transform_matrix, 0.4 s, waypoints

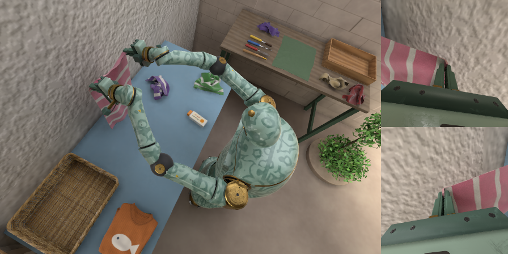R 800 -124 470, 94 0 -35, -35 0 -94, 3. L 799 119 472, 94 0 -35, 35 1 94, 4. Base. Camera 295 417 1148, 8 -43 -90, -90 -42 12
right matrix: -0.005 -0.351 0.937 0.800 -1.000 0.001 -0.005 -0.124 0.001 -0.937 -0.351 0.470; gripper: 0.003
left matrix: -0.001 0.351 0.936 0.799 1.000 0.006 -0.001 0.119 -0.006 0.936 -0.351 0.472; gripper: 0.004
base: 0.000 0.000 0.000

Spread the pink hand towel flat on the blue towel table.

right matrix: -0.005 -0.309 0.951 0.825 -1.000 0.000 -0.005 -0.124 0.002 -0.951 -0.309 0.454; gripper: 0.000
left matrix: 0.000 0.313 0.950 0.824 1.000 0.003 -0.001 0.118 -0.003 0.950 -0.313 0.456; gripper: 0.000
